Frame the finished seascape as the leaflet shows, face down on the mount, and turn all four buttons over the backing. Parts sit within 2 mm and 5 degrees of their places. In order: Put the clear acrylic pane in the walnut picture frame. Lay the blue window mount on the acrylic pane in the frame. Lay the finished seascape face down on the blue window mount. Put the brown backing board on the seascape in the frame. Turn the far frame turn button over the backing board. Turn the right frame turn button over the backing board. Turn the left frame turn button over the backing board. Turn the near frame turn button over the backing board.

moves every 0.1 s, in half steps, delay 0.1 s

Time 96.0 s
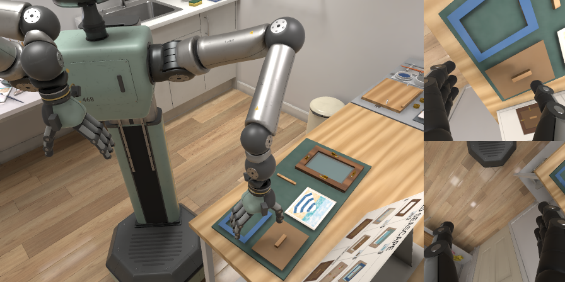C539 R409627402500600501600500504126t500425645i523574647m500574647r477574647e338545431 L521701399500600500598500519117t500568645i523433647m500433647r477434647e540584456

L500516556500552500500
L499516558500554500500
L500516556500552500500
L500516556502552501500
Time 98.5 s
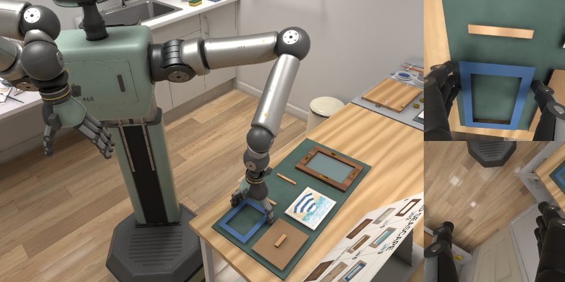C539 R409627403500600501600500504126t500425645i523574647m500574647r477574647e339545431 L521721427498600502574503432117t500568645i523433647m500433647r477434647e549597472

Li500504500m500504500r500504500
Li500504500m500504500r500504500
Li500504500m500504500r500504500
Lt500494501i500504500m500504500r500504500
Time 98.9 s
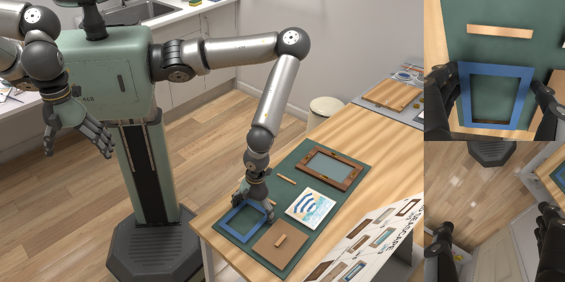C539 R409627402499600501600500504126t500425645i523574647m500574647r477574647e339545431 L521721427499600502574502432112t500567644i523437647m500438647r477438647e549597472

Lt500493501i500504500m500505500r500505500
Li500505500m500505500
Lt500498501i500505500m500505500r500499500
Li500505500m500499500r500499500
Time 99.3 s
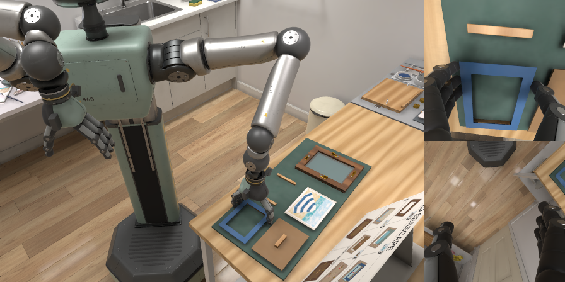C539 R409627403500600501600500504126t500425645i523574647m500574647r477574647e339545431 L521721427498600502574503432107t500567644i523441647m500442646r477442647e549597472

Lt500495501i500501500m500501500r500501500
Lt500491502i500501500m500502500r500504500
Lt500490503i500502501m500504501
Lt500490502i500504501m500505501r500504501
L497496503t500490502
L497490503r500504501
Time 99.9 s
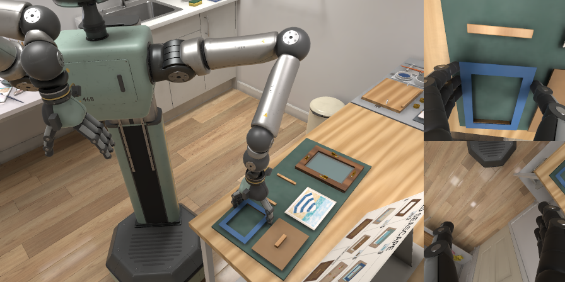C539 R409627403500600501600500504126t500425645i523574647m500574647r477574647e339545431 L521721427499600502574502432106t500566644i523442647m500442647r477442646e549597472

L501476504
L506464508502496501500e497470512
L523460519502484501500e494456521
L542462533504472501500e490448528
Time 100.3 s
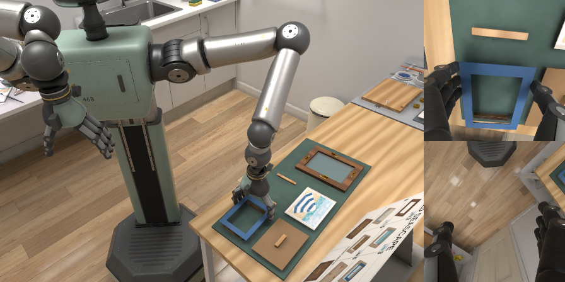C539 R409627402499600501600500504126t500425645i523574647m500574647r477574647e338545431 L522716428498600503575504434106t500565644i523442647m500442647r477442647e549594474

L566472551504458499500e485440535
L586484563506448500500e483444535
L596488570506442500500
L603490574506438500500
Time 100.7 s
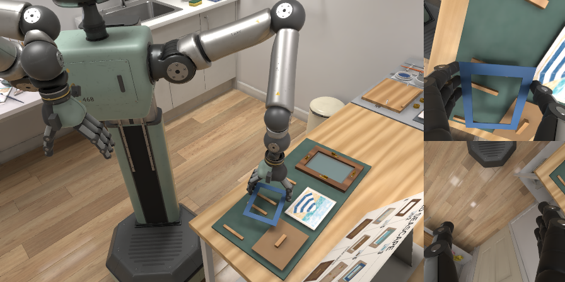C539 R409627403500600501600500504126t500425645i523574647m500574647r477574647e339545431 L538711439496600506593506464106t500565644i523442647m500442647r477442647e545581481

L603492574506436500500
L601492574508438500500
L602492576508438500500
L601492574507438498500
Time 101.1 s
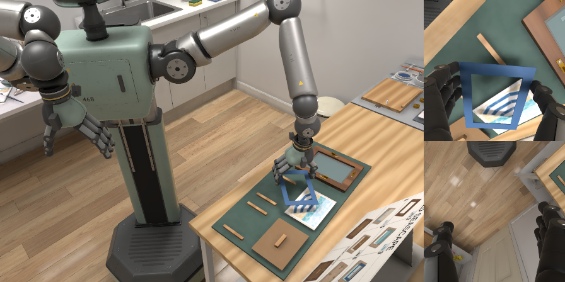C539 R409627403500600501600500504126t500425645i523574647m500574647r477574647e338545431 L561710456492599508599507512106t500565644i523442647m500442647r477442647e543575488

L599492573507438498500
L599492573506438500500
L590492569506444500500
L577494558506452500500
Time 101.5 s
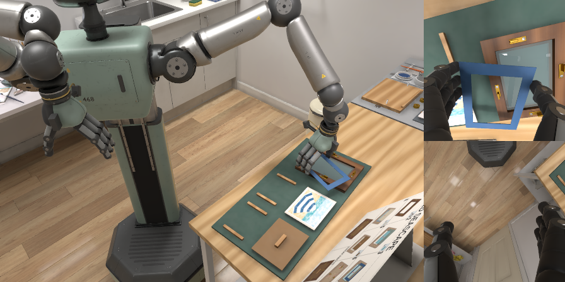C539 R409627403500600501600500504126t500425645i523574647m500574647r477574647e338545431 L583708471488599509583505556106t500565644i523442647m500442647r477442647e545578493

L556494542504464499500
L534496527502478499500
L512496514501490498500
hold
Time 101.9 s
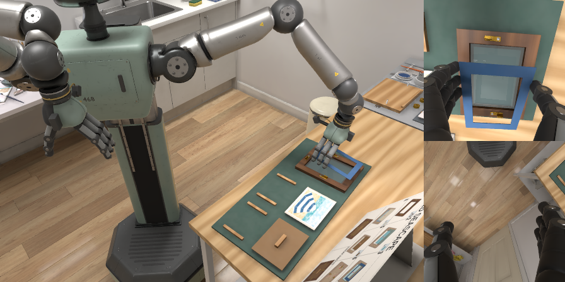C539 R409627402500600501600500504126t500425645i523574647m500574647r477574647e338545431 L594708479486599509567503574106t500565644i523442647m500442647r477442647e547583494

hold
hold
L489502507499502502500
L480508513
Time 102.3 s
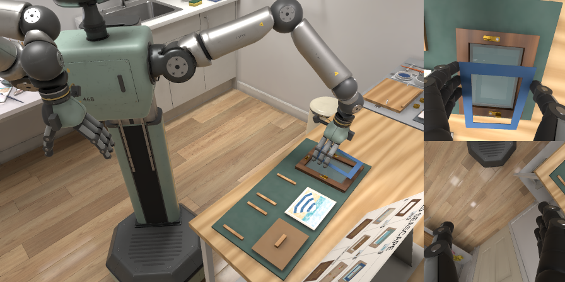C539 R409627402500600501600500504126t500425645i523574647m500574647r477574647e338545431 L594708479487599509567503574106t500565644i523442647m500442647r477442647e547583494

L476512518499500504500
L476516518498500508500
L481520513496500505500
L489520507497500503500
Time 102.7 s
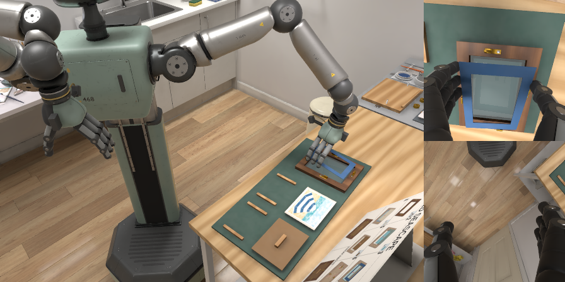C539 R409627403500600501600500504126t500425645i523574647m500574647r477574647e338545431 L589711483482598508567506574106t500565644i523442647m500442647r477442647e547584496

L496516505
L501512504
L501506504
L503500505
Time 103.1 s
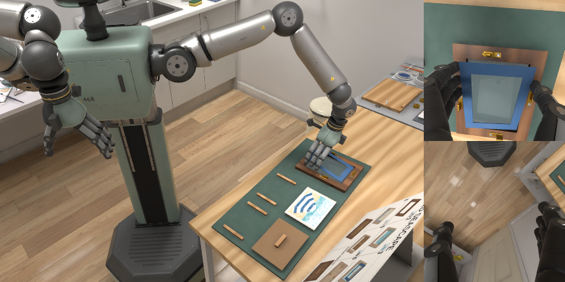C539 R409627402500600501600500504126t500425645i523574647m500574647r477574647e338545431 L589715483481598507567508574106t500565644i523442647m500442647r477442647e548587496

L501500502503500497500
L499502502506500493500
L496502499507500492500
L497502497507500492500
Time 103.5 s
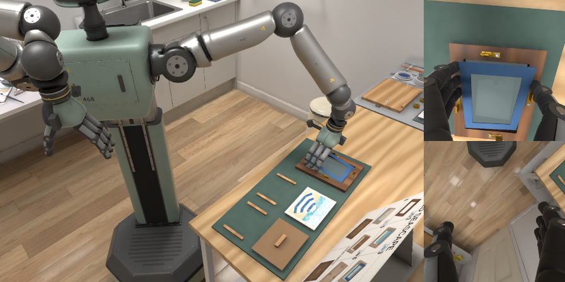C539 R409627402500600501600500504126t500425645i523574647m500574647r477574647e338545431 L589716483484598510568503574106t500565644i523442647m500442647r477441647e548587495

L499500498
L501500496502500499500
hold
L501498498t500494501
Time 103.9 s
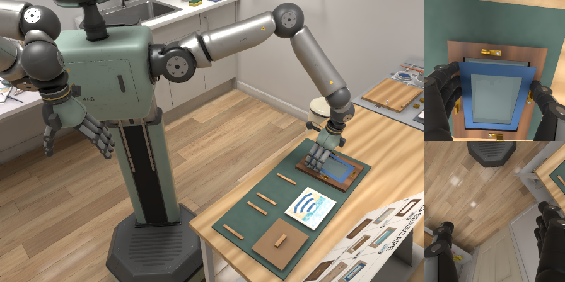C539 R409627402500600501600500504126t500425645i523574647m500574647r477574647e338545431 L589716482487598513568499574106t500565644i523442647m500442647r477441647e548587494

Lt500498500i500501500m500501500r500501500
L498498499t500501500i500499500m500499500r500499500
hold
Lt500501500i500499500m500499500r500499500
Li500499500m500499500r500498500
Lt500503500i500497500m500497500r500496500
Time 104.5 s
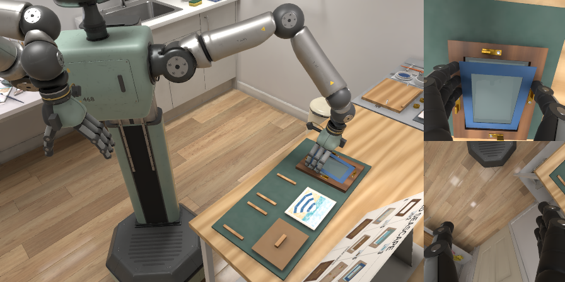C539 R409627402500600501600500504126t500425645i523574647m500574647r477574647e338545431 L590716482487598513568499574109t500567644i523441647m500441647r477440647e548588494

Lt500506500i500492500m500492500r500493500
Lt500504501i500492500m500492500r500493500
Lt500501501i500494500m500494500
Lr500497500
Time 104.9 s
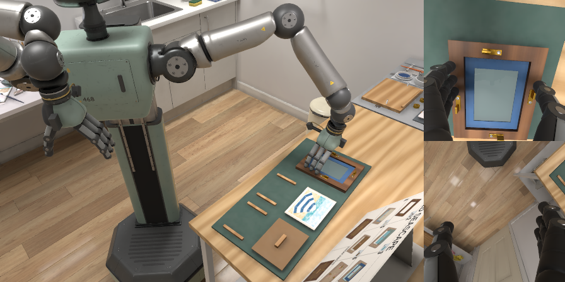C539 R409627402500600501600500504126t500425645i523574647m500574647r477574647e338545431 L590716482487598513568499574122t500572644i523433647m500433647r477433647e548588494

Lr500499500
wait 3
R503504503501500496500t500501500i500499500m500499500r500499500 L498492501
R510512503501500490500t500505500i500495500m500495500r500495500 L498488501
R522524502501498482500t500508500i500492500m500492500r500492500 L498482499500502500500
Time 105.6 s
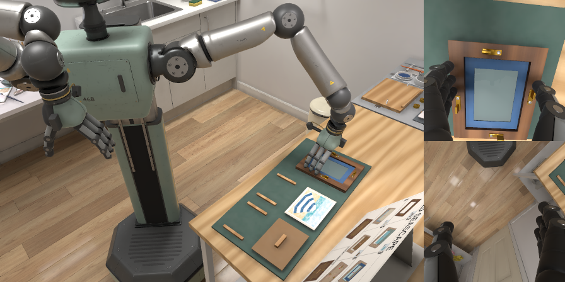C539 R410627403501600501600499504126t500425645i523574647m500574647r477574647e338546431 L590716482487598513568499574122t500571645i523432647m500432647r477431647e548587494

R534536500504498474500t500510500i500490500m500490500r500490500 L497476497498506499500t500498500i500502500m500502500r500502500
R546548499505498464500t500510500i500489500m500489500r500489500 L495472490498512499500t500496501
R558558503504498457500t500508500i500489500m500489500r500489500 L491474481498522499500t500493502i500504501m500504501r500503501
R566566503506496452500t500507499i500489499m500489499r500489499e454588443 L488478469496532501500t500499500i500501500m500501500r500501500
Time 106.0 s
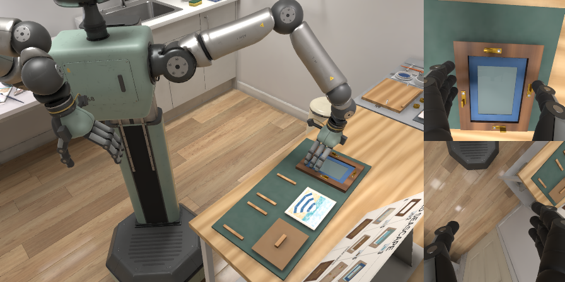C539 R418635402520598504598480505110t500435646i523562647m500562647r477562647e330556422 L589711481488598512571500570119t500569645i523433647m500433647r477433647e547584494

R575576501506496445500t500506499i500489499m500489499r500489499e454606443 L485484460494542500500
R581582501505496441500t500506500i500489500m500489500r500489500e461626442 L483492451494552500500i500499500m500499500
R583586502506496439500t500507499i500489500m500489500r500489500e470644447 L481496444494558500500
R581584501508496440500t500508499i500489500m500489500r500489500e485648458 L482500442492558500500i500499500m500499500
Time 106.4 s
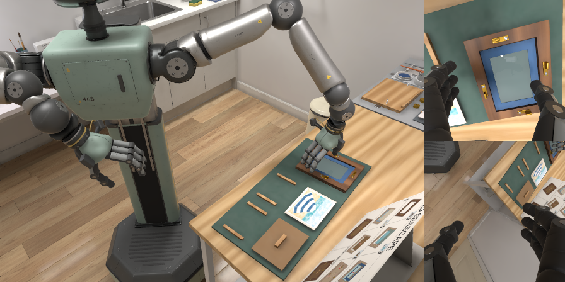C539 R436651403555583509583444506089t500442645i523549646m500549646r477549646e321578409 L587708472491599512589503545116t500568645i523434647m500434647r477434647e546580491

R581582501507496442500t500510500i500488500m500488500r500488500 L479502444491558502500
R583584502505496441500t500510500i500488500m500488500r500488500 L479502444491560502500
R587588503505496441500t500510500i500488500m500488500r500488500 L480502442492562500500
R585586502506496443500t500510500i500495500m500495500r500495500 L480502440492562500500e498500466
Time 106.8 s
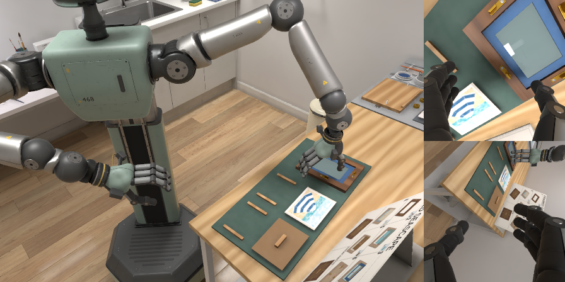C539 R455668402585551515551414504068t500451645i523536646m500536646r477536646e321611402 L583709459495599509600505501117t500568645i523433647m500433647r477434647e545579486

R580580503506496445500t500510500i500495500m500495500r500495500 L482502440491560502500
R574574503505496449500t500511500 L481502444493558502500
R568566503503498455500t500511500e585622538 L483500451494552500500
R557554504503498463500t500502500i500498500m500498500r500498500 L486498462494540500500
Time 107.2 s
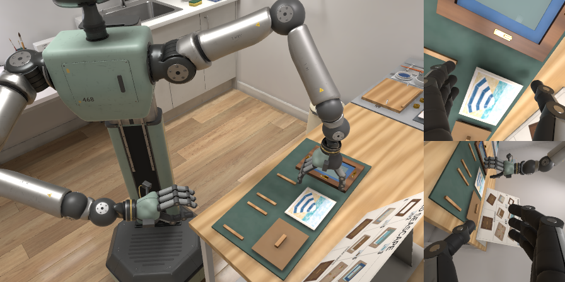C539 R473685402597513520513401500050t500462645i523529647m500529647r477529647e333646406 L579710445497600505589505455117t500568645i523433647m500433647r477434647e545579479

R544542505502498471500t500501500i500499500m500499500r500499500 L490498472494530500500
R530528505502500480500t500502500 L491498483496520501500
R516516503502500488500t500502500 L493498489498514499500
R504506501t500506499i500497500m500497500r500497500 L497498495
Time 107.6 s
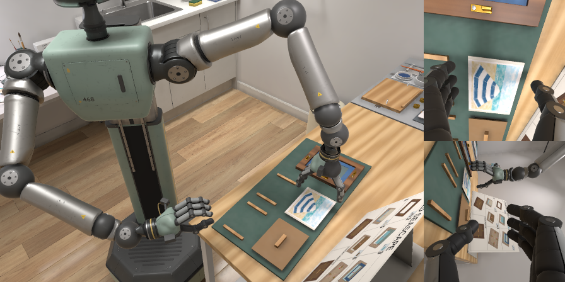C539 R484694402597490522490400498044t500466645i523528646m500528646r477528646e349663414 L577711438497600502576503435117t500568645i523433647m500433647r477434647e544579476

R499500502501502498500t500502500i500501500m500501500r500501500
Rt500503500i500499500m500499500r500499500
Ri500502500m500502500r500502500
Rt500501500i500501500m500501500r500501500
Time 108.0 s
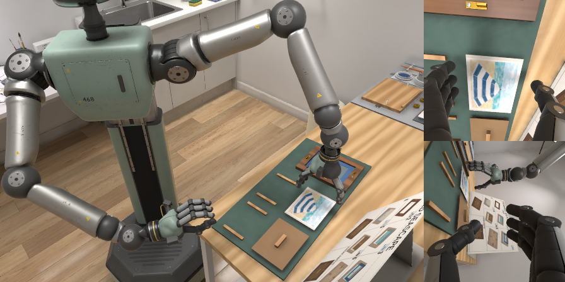C539 R485695402597488521488401497040t500469645i523527646m500527646r477527646e350665415 L577711437498600502574503432117t500568645i523433647m500433647r477434647e544579475

hold
hold
R497496503
hold
hold
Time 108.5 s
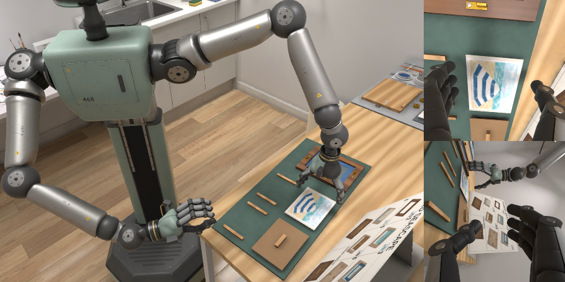C539 R485695402597488521488401497040t500470645i523528647m500528647r477528647e350665415 L577711437498600502574503433117t500568645i523433647m500433647r477434647e544579475

hold
L497502503
L495508503
L496516501500502500500
L496522501
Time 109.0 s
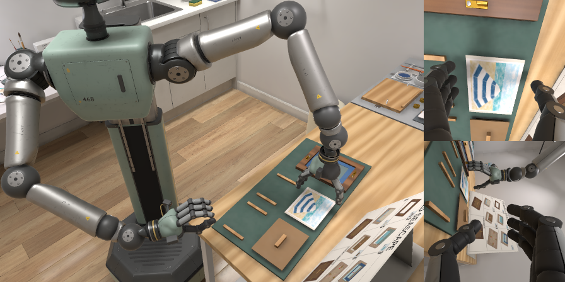C539 R485695402597488521488401497040t500470645i523528647m500528647r477528647e350665415 L577712437498600502574503432117t500568645i523433647m500433647r477434647e544580475

L495528503
L495530503
L497526503
L497518503
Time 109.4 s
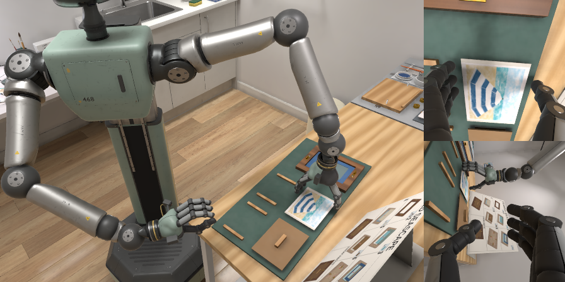C539 R485695402597488521488401497040t500470645i523528647m500528647r477528647e350665415 L576719437498600502573503432117t500568645i523433647m500433647r477434647e546585474

L497510503
L496506501t500498500i500501500m500501500r500501500
Lt500495500i500504500m500504500r500504500
L498498501502500501500r500504500
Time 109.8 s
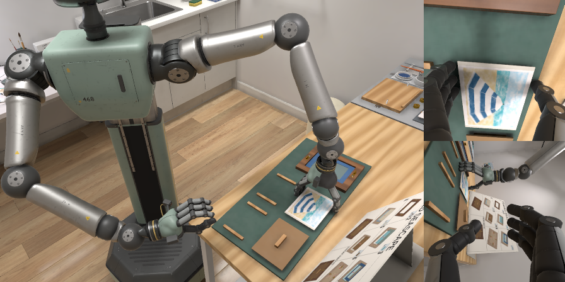C539 R485695402597488521488401497040t500470645i523528647m500528647r477528647e350665415 L576721437498600502573503432116t500568645i523434647m500434647r477435647e547588474

Lt500495500i500504500m500504500r500504500
R498498501 Li500504500m500504500r500504500
Lt500501501i500504500m500504500r500504500
Lt500501501i500504500m500504500r500504500
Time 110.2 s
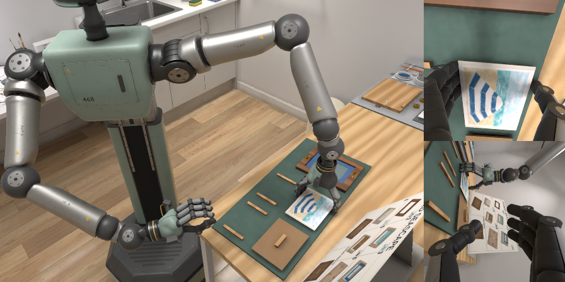C539 R485695402597488521488401497040t500470645i523528647m500528647r477528647e350665415 L576721437498600503573503432109t500566644i523439647m500439647r477440647e547588474

Li500504500m500504500r500504500
Li500504500m500504500r500504500
L499500502i500504500m500504500r500499500
Lt500495500i500499500m500499500r500501500
Lt500491501i500501500m500501500r500502500
Lt500491501r500503500
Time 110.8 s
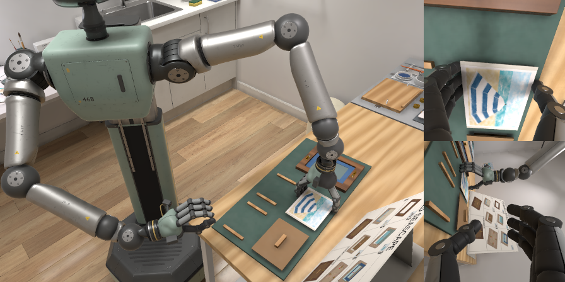C539 R485695402597488521488401497040t500470645i523528647m500528647r477528647e350665415 L576721437498600502573503432107t500568645i523443647m500443647r477442647e547588474

L499494502t500491501i500505500m500505500r500504500
L497488503r500505501
L495476503i500505501m500505501
L490462499500502500500
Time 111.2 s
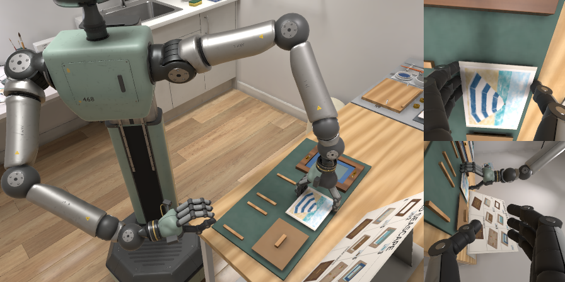C539 R485695402597488521488401497040t500470645i523528647m500528647r477528647e350665415 L576721437498600503573503432106t500566644i523442646m500442646r477442646e547588474

L472452490500508500500
L452446479500516500500
L427450466500524500500e476452482
L407454456500530500500e473454473
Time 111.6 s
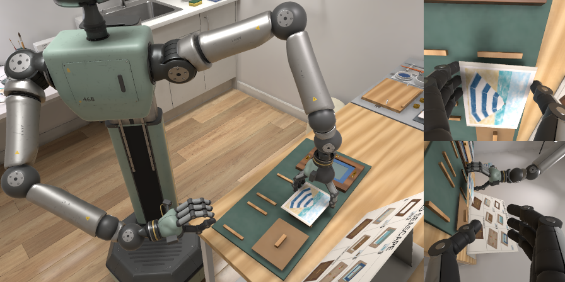C539 R485695402597488521488401497040t500470645i523528647m500528647r477528647e350665415 L571712435498600503569503428106t500566644i523442647m500442647r477442647e544579474

L395458452500534500500e473460471
L392460449500534500500e474466469
L392460449499534502500e471470464
L391462451499536502500e468472459
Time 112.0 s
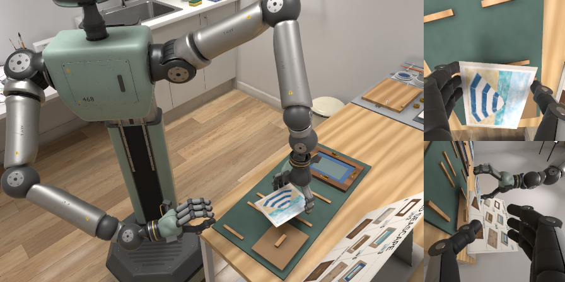C539 R485695402597488521488401497040t500470645i523528647m500528647r477528647e350665415 L549702424499600503549503413106t500566644i523442647m500442647r477442647e537569468

L399464453500534500500e468474459
L414468460500528500500
L439478474499518502500e489496482
L461484484499512502500e505508497
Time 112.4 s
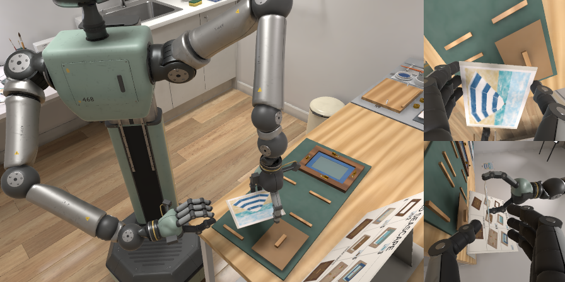C539 R485695402597488521488401497040t500470645i523528647m500528647r477528647e350665415 L528695413500600503526503404106t500566644i523442647m500442647r477442647e530563460

L481492494e508510500
hold
hold
hold
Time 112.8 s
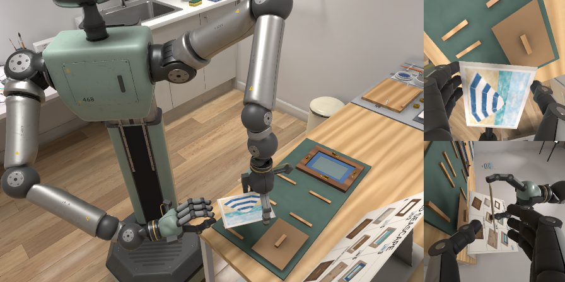C539 R485695402597488521488401497040t500470645i523528647m500528647r477528647e350665415 L523693411499600503521503402106t500566644i523442647m500442647r477442647e531564460

R501498502t500502500i500498500m500498500r500498500
R507498504t500505500i500495500m500495500r500495500 L499498502498500499500
R515500505t500508500i500492500m500492500r500492500
R523500507501500498500t500505500i500497500m500497500r500497500
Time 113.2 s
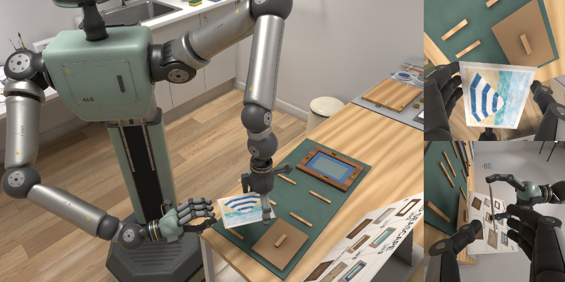C539 R486695403597488521488401497037t500471645i523526646m500526646r477526646e351665415 L523693410499600503521503402106t500566644i523442647m500442647r477442647e531564460

R531500507503500497500t500504499i500498500m500498500r500498500
R538500507t500501500i500499500m500499500r500499500
R533500508t500504500i500495500m500495500r500495500
R525500507501500498500
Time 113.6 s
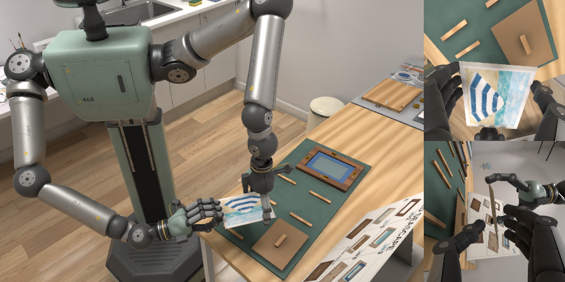C539 R493695403597486521487401496028t500477644i523522647m500522647r477522647e358667418 L523693410499600502521502402106t500566644i523442647m500442647r477442647e531564460

R515500505t500504500i500496500m500496500r500496500
R510500503t500503499
Rt500501500
Rt500503500i500496500m500496500r500496500
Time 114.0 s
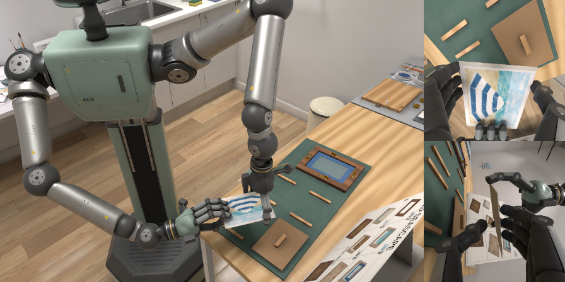C539 R497696404597485521486401495019t500480645i523518647m500518647r477518647e363668419 L523693410499600502521502402106t500566644i523442647m500442647r477442647e531564460

Rt500503501i500495500m500495500r500495500
Rt500504500
Rt500504500i500495500m500495500r500495500
Rt500505500i500495500m500495500r500495500
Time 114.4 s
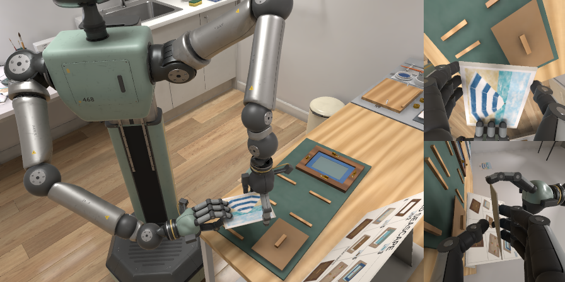C539 R497696404597485521486401495013t500483645i523514647m500514647r477514647e363668419 L523693410499600502521503402106t500566644i523442647m500442647r477442647e531564460

Ri500495500m500495500r500495500
Rt500504500i500495500m500495500r500495500
Rt500505500i500495500m500495500r500495500 Lt500491502i500504500r500504500
Ri500496500m500495500r500495500
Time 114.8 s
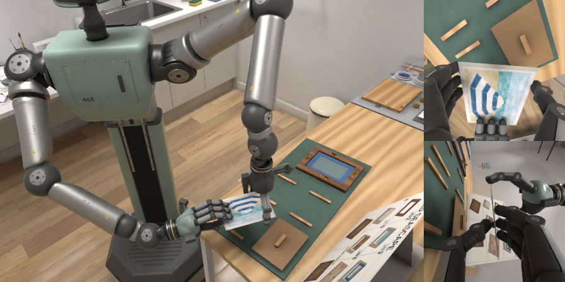C539 R497696404597485521486401495003t500487645i523508647m500509647r477509647e363668419 L523693410499600502521503402106t500566644i523443647m500442647r477442647e531564460

Rt500505500i500497500
Rt500502499i500498499m500499499r500499499
Rt500506497i500497498m500497498r500497498
Rt500510495i500495497m500495497r500495497
Rt500510495
Ri500494498m500494498r500494498 Lt500493501i500502500m500503500r500503500
Lt500498500i500501500m500501500r500501500
Lt500501500i500499500m500499500r500499500
hold
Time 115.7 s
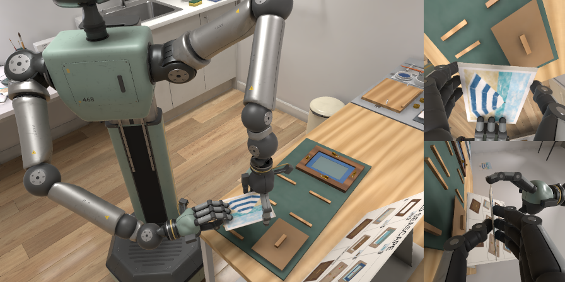C539 R497696404597485521486401495000t500491644i523505646m500505647r477505647e363668419 L523693410499600502521502402106t500566644i523442646m500442647r477442646e531564460

Lt500501500i500499500m500499500r500499500
Lt500501500i500499500m500499500r500499500
Lt500503500i500497500m500497500r500497500
Lt500505500i500492500m500493500r500492500
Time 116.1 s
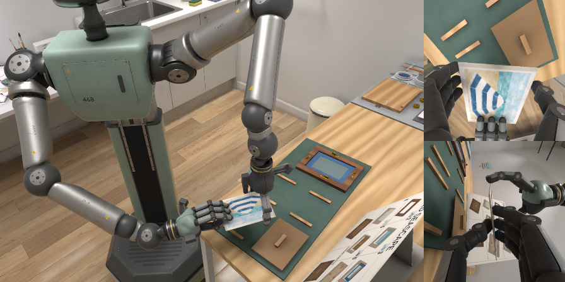C539 R497696404597485521486401495000t500490645i523505647m500505647r477505647e363668419 L523693410499600502521503402110t500568644i523441646m500441647r477440646e531564460

Lt500502501r500493500
Lt500499501
Li500498500r500499500
hold
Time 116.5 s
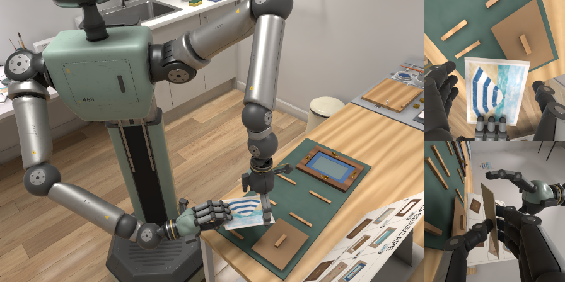C539 R497696404597485521486401495000t500491644i523505647m500505647r477505647e363668419 L523693410499600502521503402118t500570645i523434646m500434647r477433646e531564460

L497496503m500499500
L498490501t500503500i500496500m500496500r500496500
L498484501m500496500
R498496501492500498500 L498472501m500497500
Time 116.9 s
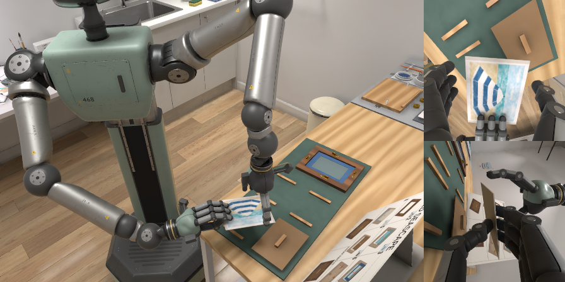C539 R497696404597485521486401495000t500491644i523505647m500505647r477505647e363668419 L523692410499600502521503402121t500570645i523431646m500432647r477431646e531564461

R499496502480500496500 L498462501
R499498502461500492500 L497456503e500488521
R498498501445500488500 L497458503e509498526
R498498501425502484500 L499466502e506500516
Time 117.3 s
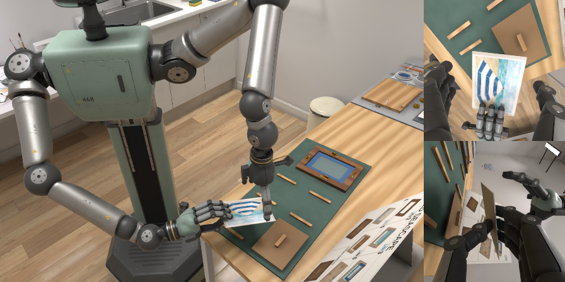C539 R497696404596486524482403516000t500491644i523505647m500505647r477505647e364666418 L523684410499600502521502402125t500572645i523429646m500430646r477429646e530561465

R499496502412502480500 L499478502
R498496499410502480500
R498496501412502480500 L496496501
R498496501414502481500e523466486
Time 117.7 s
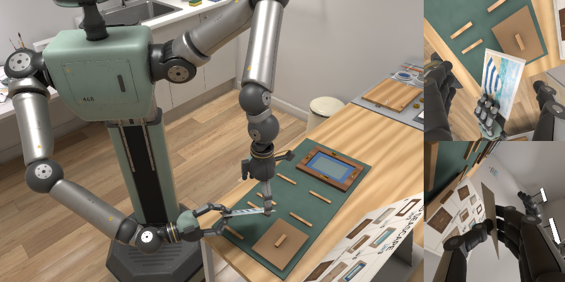C539 R497696404595490530470436571000t500491644i523505647m500505647r477505647e369661416 L523681410499600502521502402125t500572645i523429646m500430646r477429646e531560468

R498496501411502482500
R499494502410502481500e503470484
R499496504408502481500e492478485
R495498503410502481500e490478485
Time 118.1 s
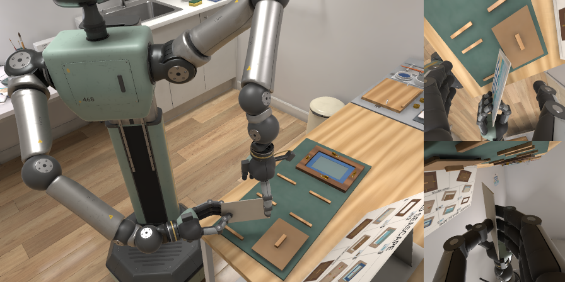C539 R498696404594498533467499594000t500491644i523505647m500505647r477505647e371654412 L523681410499600502521503402125t500572645i523429646m500430646r477429646e531560468

R496496501410502481500e492476485
R498496501410502480500e493478488
R499498504408502481500e491482489
R499498504408502481500e495480490
